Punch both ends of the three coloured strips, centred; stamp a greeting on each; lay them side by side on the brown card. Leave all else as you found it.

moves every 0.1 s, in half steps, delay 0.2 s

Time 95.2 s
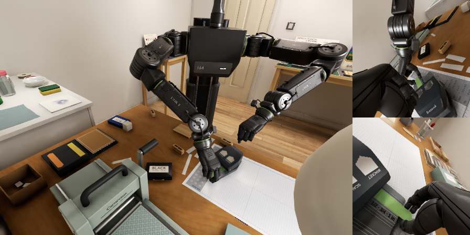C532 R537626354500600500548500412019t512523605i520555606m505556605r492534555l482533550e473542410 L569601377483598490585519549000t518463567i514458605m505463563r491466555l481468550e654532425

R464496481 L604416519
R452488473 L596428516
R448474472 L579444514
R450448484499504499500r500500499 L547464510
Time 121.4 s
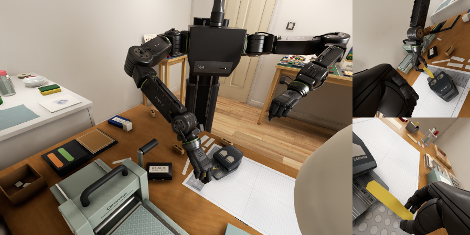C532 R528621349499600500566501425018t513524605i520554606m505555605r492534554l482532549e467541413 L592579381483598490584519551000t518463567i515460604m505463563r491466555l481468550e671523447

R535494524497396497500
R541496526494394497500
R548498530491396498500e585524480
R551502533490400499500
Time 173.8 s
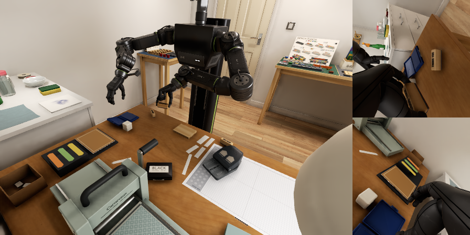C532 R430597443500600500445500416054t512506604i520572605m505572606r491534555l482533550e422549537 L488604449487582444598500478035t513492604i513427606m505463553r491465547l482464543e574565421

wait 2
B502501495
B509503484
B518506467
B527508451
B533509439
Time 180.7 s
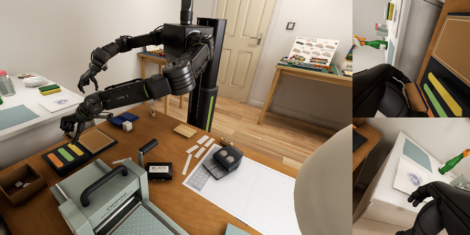C532 R383597471500600500415500447054t512506604i520572605m505572606r491534555l482533550e414549559 L403606377466582454580500441035t512492604i513427606m505463553r491465547l482464543e506544383

hold
L503516508
L506534514e490510505
L507548517
L505548512
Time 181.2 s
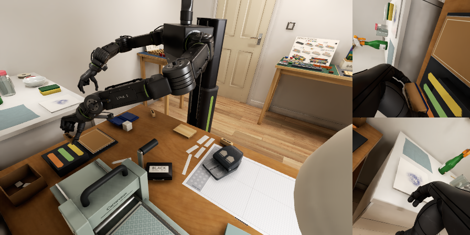C532 R383597471500600500415500447054t512506604i520572605m505572606r491534555l482533550e414549559 L403606377466582454580500441035t512492604i513427606m505463553r491465547l482464543e506544383

L503548508t502481498r500499500
L502546504
L503532503
L503512503
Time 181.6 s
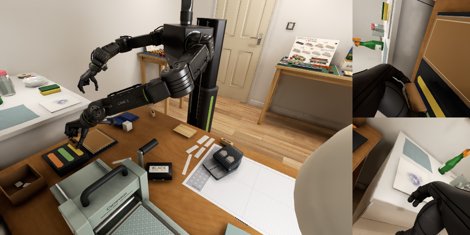C532 R383597471500600500415500447054t512506604i520572605m505572606r491534555l482533550e414549560 L403615379466582454580500441035t512492604i513427606m505463553r491464547l482464543e504547384

L504486501
L503468500
L500450497
L498444496
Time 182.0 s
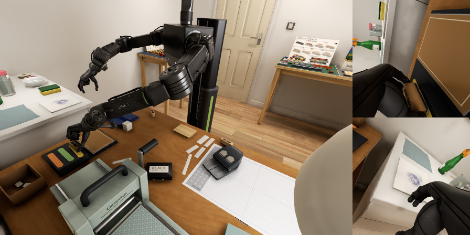C532 R383597471500600500415499447054t512506604i520572605m505572606r491534555l482533550e414549560 L403618379466582454580500440035t512491604i512426606m505463553r491464547l482464543e503549385

L497444494
L497452494
L496466496
L499482499
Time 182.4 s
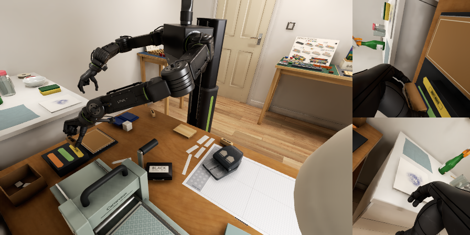C532 R383597471500600500415500447054t512506604i520572605m505572606r491534555l482533550e414549560 L403610378466582454580500441035t513491604i513426606m505463553r491464547l482464543e505545384

hold
hold
hold
hold
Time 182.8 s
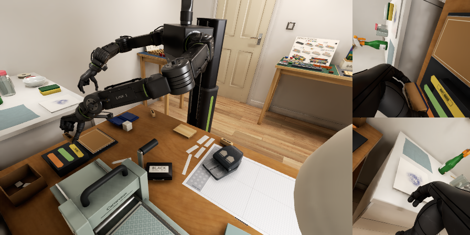C532 R383597471500600500415500447054t512506604i520572605m505572606r491534555l482533550e414549560 L402606377466582454580500441035t513491604i513426606m505463553r491464547l482464543e505544383

L514500529
L529502558
L543502593
L553502612
L556502623
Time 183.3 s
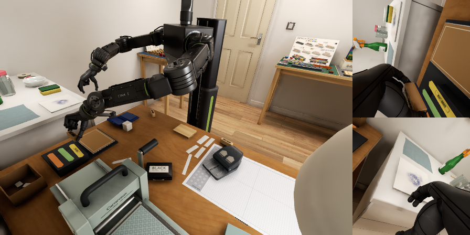C532 R383597471500600500415500447054t512506604i520572605m505572606r491534555l482533550e414549560 L405606383466582454580500441035t513491604i513426606m505463553r491464547l482464543e507544383

L557502624t500482498
L557500624
L557502624e506526505
L557502624
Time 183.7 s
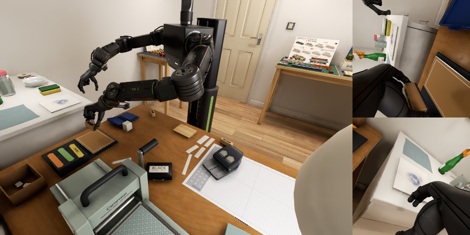C532 R383597471500600500415500447054t512506604i520572605m505572606r491534555l482533550e414549560 L414607403466582454580500441035t513491605i513426606m505463553r491464547l482464543e513548382

L557504624
L557508624
L557512624
L556518623
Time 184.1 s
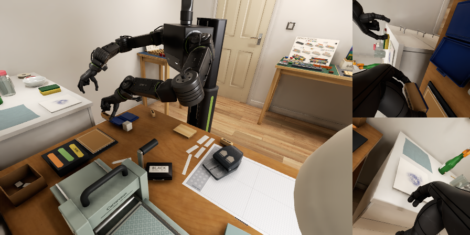C532 R383597471500600500415500447054t512506604i520572605m505572606r491534555l482533550e414549559 L423607424466582454581500441035t512491604i513426606m505463553r491464547l482464543e514553383

L556526620
L553534615e460560545
L548540602
L535546572500502500500
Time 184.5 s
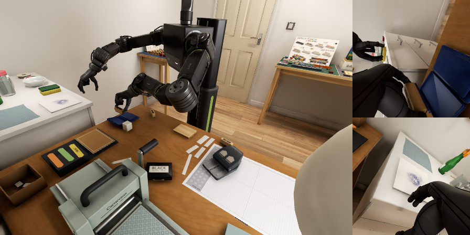C532 R383597471500600500415500447054t512506604i520572605m505572606r491534555l482533550e414549559 L433611444466582454581500441035t512491604i513426606m505463553r491464547l482464543e509562388

L519552539
L509550514
L504544504
L503528500
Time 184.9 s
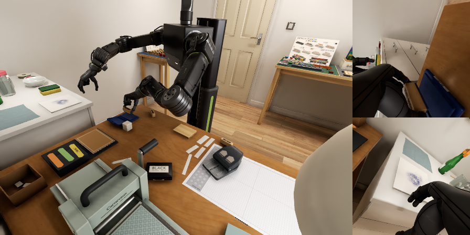C532 R383597471500600500415500447054t512506604i520572605m505572606r491534555l482533550e414549559 L438619456466582454580500440035t512491604i513426606m505463553r491464547l482464543e505571395

L501512501500500500500
L501490499
L500472497
L497444492
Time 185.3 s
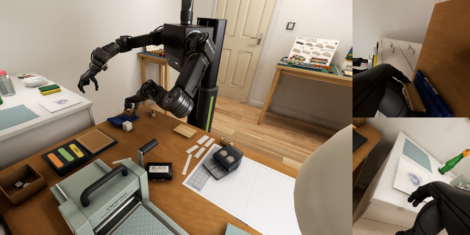C532 R383597471500600500415499447054t512506604i520572605m505572606r491534555l482533550e414549559 L438623456465582454580500440035t511491604i512426606m505463553r491464547l482464543e506574396

L492424479e489456477
L476426446e502438462
L459438412
L447456385
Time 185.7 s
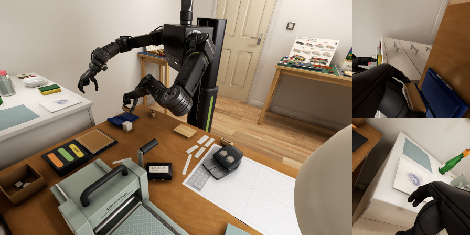C532 R383597471500600500415500447054t512506604i520572605m505572606r491534555l482533550e414549559 L437614454466582454580500440035t512491604i513426606m505463553r491464547l482464543e505571394

L441466374
L439478370
L438486369
L438492369t503482498
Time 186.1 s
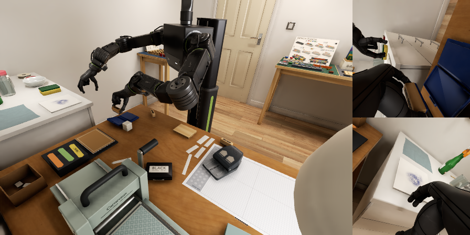C532 R383597471500600500415500447054t512506604i520572605m505572606r491534555l482533550e414549559 L428607435466582454580500440035t512491604i513426606m505463553r491464547l482464543e510559386

L439496367e504458487
L441498369
L439498370
L439498370
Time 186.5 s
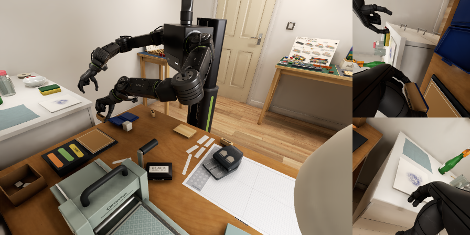C532 R383597471500600500415500447054t512506604i520572605m505572606r491534555l482533550e414549559 L417606413466582454580500440035t513492605i513426606m505463553r491464547l482464543e513552383

L439498370
L439498370
L440496373
L446494387t500482498
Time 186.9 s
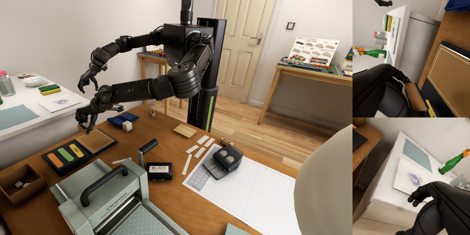C532 R383597471500600500415500447054t512506604i520572605m505572606r491534555l482533550e414549559 L407606390466582455580500440035t513492605i513426606m505463553r491464547l482464543e510546382

L456494409
L474498445
L489500477
hold
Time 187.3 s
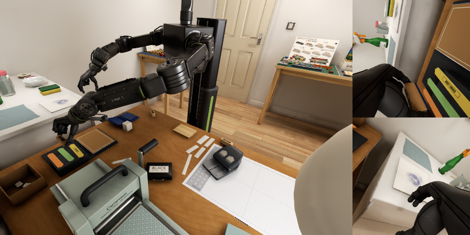C532 R383597471500600500415500447054t512506604i520572605m505572606r491534555l482533550e414549559 L398605371466582454580500440035t513492605i513426606m505463553r491464547l482464543e501544385

hold
hold
L505518510
L506536514
L505548515
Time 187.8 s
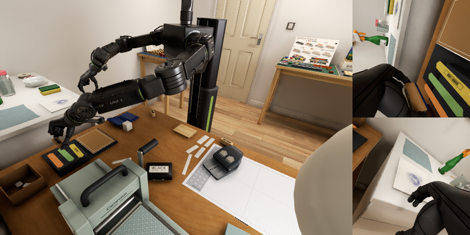C532 R383597471500600500415500447054t512506604i520572605m505572606r491534555l482533550e414549560 L397606369466582454580500440035t513492605i513426606m505463553r491464547l482464543e499545386

L503548511
L505546507
L503544506
L503530503
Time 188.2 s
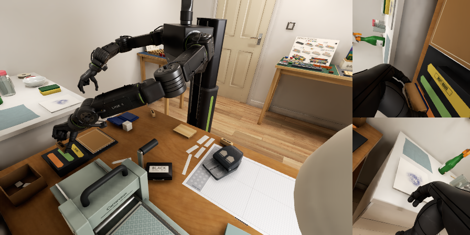C532 R383597471500600500415500447054t512506604i520572605m505572606r491534555l482533550e414549560 L397613371466582454580500440035t513492605i513426606m505463553r491464547l482464543e498549388

L503514503
L503486503
L503468503
L499450499e501466490
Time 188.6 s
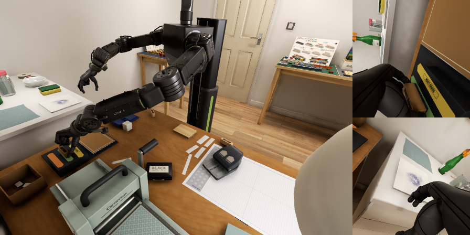C532 R383597471500600500415500447054t512506604i520572605m505572606r491534555l482533550e414549560 L397618371465582454580500440035t511492604i512426606m505463553r491464547l482464543e498553389

L498444496e501466490
L498446496
L498452496
L500466497
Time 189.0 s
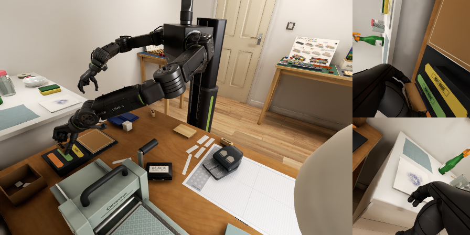C532 R383597471500600500415500447054t512506604i520572605m505572606r491534555l482533550e414549560 L397612371465582454580500440035t512492605i513426606m505463553r491464547l482464543e498548387

hold
hold
L501496501
hold
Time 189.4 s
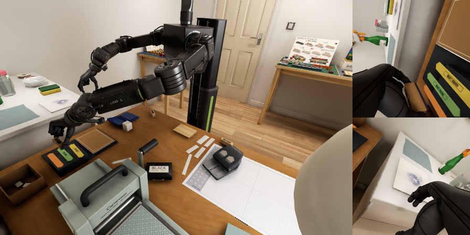C532 R383597471500600500415500447054t512506604i520572605m505572606r491534555l482533550e414549560 L397606370466582454580500440035t512492605i513426606m505463553r491464547l482464543e499545386

hold
hold
L514500529
L529500558
L546500590
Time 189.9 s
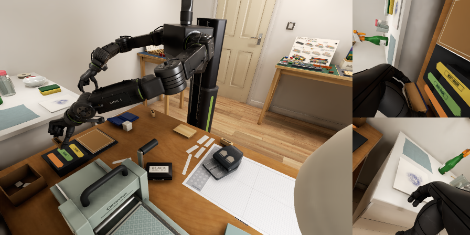C532 R383597471500600500415500447054t512506604i520572605m505572606r491534555l482533550e414549560 L397606370466582454580500440035t512492605i513426606m505463553r491464547l482464543e499545386

L555502609
L559502620
L560504624
L559500623
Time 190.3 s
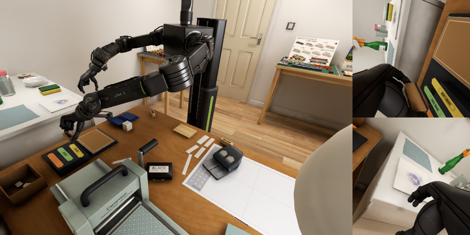C532 R383597471500600500415500447054t512506604i520572605m505572606r491534555l482533550e414549560 L402606381466582454580500440035t512492605i513426606m505463553r491464547l482464543e504542383

L559502623
L559500620
L560502621
L560502621
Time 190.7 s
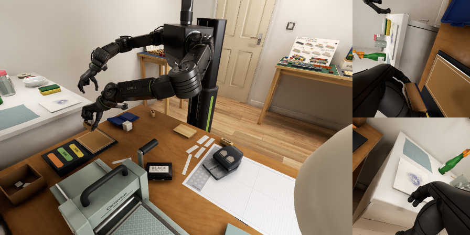C532 R383597471500600500415500447054t512506604i520572605m505572606r491534555l482533550e414549559 L412607402466582454580500440035t512492605i513426606m505463553r491464547l482464543e511547382

L560504621
L557508622e478536518
L559514620e470540524
L557520619
